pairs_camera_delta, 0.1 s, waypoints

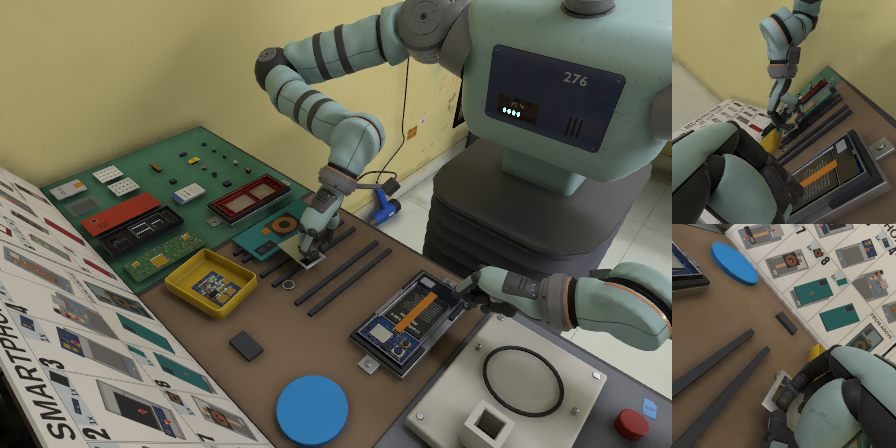R -33 52 731, -7 81 58, -66 40 -63, 0, tips 15 30 90, 16 45 92, 5 37 56. L 182 113 605, -35 53 77, 80 60 -6, 0, tips 18 -36 68, 15 -37 103, 5 -37 62. Base. Camera 537, 1 -77 -64

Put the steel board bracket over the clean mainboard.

R: position x=+9 y=-3 z=-12 rotation rx=+0.0 ry=-0.5 rz=-0.3 grip=+1 thumb thumb_x=+1 thumb_y=+3 thumb_z=-1 index index_x=+1 index_y=-3 index_z=-2 middle middle_x=+0 middle_y=+0 middle_z=+0 | L: position x=+5 y=+14 z=-27 rotation rx=+0.3 ry=+0.8 rz=+1.1 thumb thumb_x=+0 thumb_y=-1 thumb_z=+0 index index_x=+0 index_y=-1 index_z=+0 middle middle_x=+0 middle_y=+0 middle_z=+0 | base forward=+0 left=+0 turn_left=+0.0
